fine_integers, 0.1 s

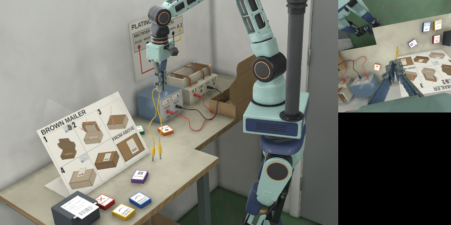R 407 233 340, 8 -1 -100, 22 98 1, 3. Base. Camera -263 1684 993, 37 -82 -43, -93 -37 -8
40719,23325,34041,3404,30422,-33,261,0,0,0

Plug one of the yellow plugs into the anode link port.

39130,21490,32298,3189,30511,26,0,13,-6,0
